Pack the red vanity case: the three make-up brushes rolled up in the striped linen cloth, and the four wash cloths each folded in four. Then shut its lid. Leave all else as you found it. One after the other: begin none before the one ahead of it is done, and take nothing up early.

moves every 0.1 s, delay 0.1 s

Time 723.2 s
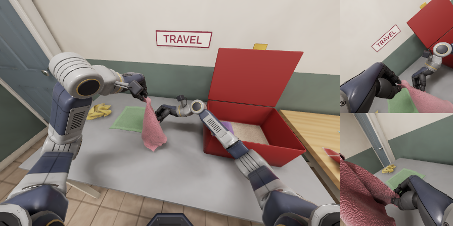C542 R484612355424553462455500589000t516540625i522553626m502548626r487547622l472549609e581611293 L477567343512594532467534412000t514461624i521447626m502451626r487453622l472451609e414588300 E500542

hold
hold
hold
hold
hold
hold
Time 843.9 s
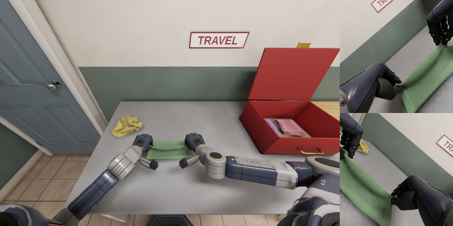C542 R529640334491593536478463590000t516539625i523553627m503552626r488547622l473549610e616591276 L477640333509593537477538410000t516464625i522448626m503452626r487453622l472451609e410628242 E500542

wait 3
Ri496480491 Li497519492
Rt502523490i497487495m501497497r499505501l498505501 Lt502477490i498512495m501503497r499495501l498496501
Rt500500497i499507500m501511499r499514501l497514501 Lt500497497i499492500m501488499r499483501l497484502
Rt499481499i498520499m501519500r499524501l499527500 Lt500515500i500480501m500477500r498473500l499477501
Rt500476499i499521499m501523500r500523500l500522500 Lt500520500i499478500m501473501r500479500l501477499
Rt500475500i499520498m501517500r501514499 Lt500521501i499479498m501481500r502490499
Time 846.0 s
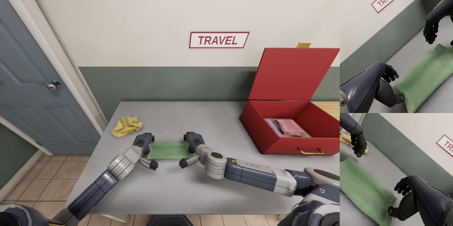C542 R529640334491593536478463590047t515516624i521578625m504578625r488578622l473580610e615603268 L477640333509593537477538410044t515483624i521424625m504424625r488423621l473421609e410628242 E500542

Re488534472
Re484533472
Re481532473
Re479529474
Re476527474
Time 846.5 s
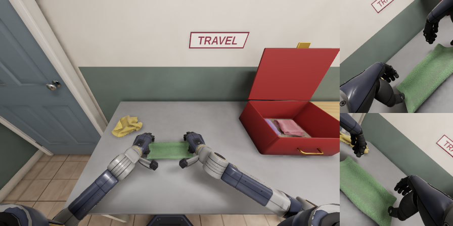C542 R529640334491593536478463590047t515516624i521578625m504578625r488578622l473580610e605621252 L477640333509593537477538410044t515483624i521424625m504424625r488423621l473421609e410628242 E500542

Re473526475
Re471524476
R501498500e473519481 L499498500
R502494501498497499500e487508496 L498494501498500500500
R503490502496494498500e502498512 L497490502496500501500
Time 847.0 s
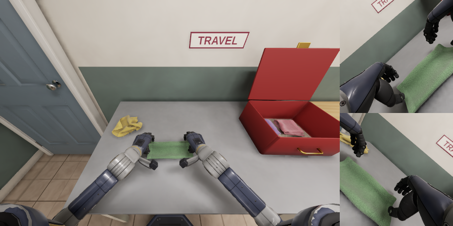C542 R529639334491593536477463590047t515516624i521578625m504578625r488578622l473580610e593631242 L477639333509593536477537410044t515483624i521424625m504424625r488423621l473421609e410628242 E500542

R504486503494491498500e513490525 L496486504494500501500
R505483505493489498500e520483533 L495483505493500502500
R504483505493487497500e522478533 L494483505494501502500
R503486504494487497500e521476528 L493485505495501501500
R502488504496487498500 L491487505496501501500
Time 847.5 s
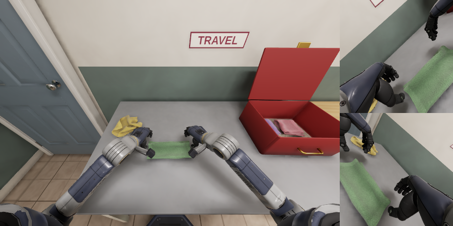C542 R531631337490597521455477586047t515516624i521578625m504578625r488578622l473580610e602622258 L473631336507597524475525406044t515483624i521424625m504424625r488423621l473421609e409626256 E500542

R501489504498486498500 L491487505497501501500
R502489504498486497500 L490487506497502501500
R502490504497486497500 L489488506497502501500
R502491504497486498500 L489489507498501500500
R501492504498486498500 L488489507498502500500
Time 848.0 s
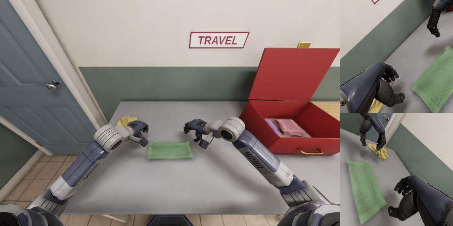C542 R532625339490599513433484572047t515516624i521578625m504578625r488578622l473580610e609610267 L468624339506598519472520406044t515483624i521424625m504424625r488423621l473421609e404619263 E500542

R501492504498486497500 L487489507498502501500
R501492504498486497500 L487490507497501501500
R502493505498486498500 L486491507497501501500
R501494505498486498500 L485492508498502501500
R501495505498486497500e499484517 L484493508498502501500
